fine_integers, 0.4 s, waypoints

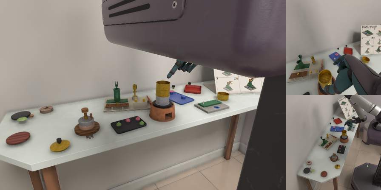R 409 -142 193, 41 41 -82, 72 -70 0, 50, tips 15 3 125, 15 90 125, 6 44 74, -10 41 66, -21 39 60. Base. Camera -145 239 352, 85 -39 -36, -42 -91 0
40940,-14244,19326,-25687,-10856,-8207,4962,1500,251,12455,1478,9037,12532,641,4390,7420,-977,4069,6554,-2144,3930,5959,0,0,0

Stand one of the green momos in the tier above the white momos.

40981,-11590,19261,-25517,-11203,-8115,3195,1500,1351,12455,1476,7722,12541,641,4406,7350,-981,4058,6554,-2098,3934,5974,-2,-2,0
